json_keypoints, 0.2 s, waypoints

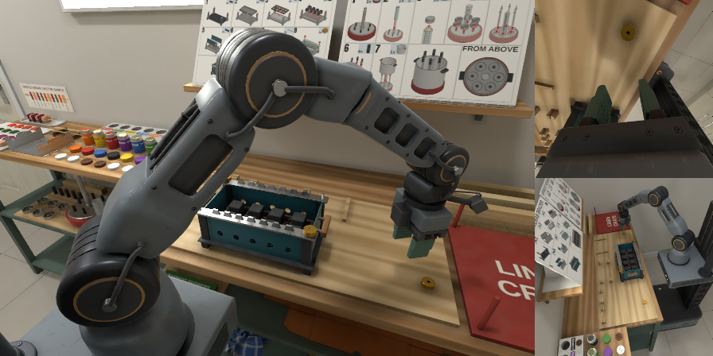R 388 -398 136, 0 0 -100, -87 -50 0, 44. Base. Camera -120 -298 560, 79 32 -52, 36 -93 -3
{"arm": {"points": [387.7, -397.7, 256.5, 415.8, -381.6, 136.5, 360.0, -413.6, 136.4]}, "base": [0.0, 0.0, 0.000]}

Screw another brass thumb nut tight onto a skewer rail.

{"arm": {"points": [393.5, -426.2, 232.4, 418.8, -406.2, 112.4, 368.6, -446.6, 112.4]}}
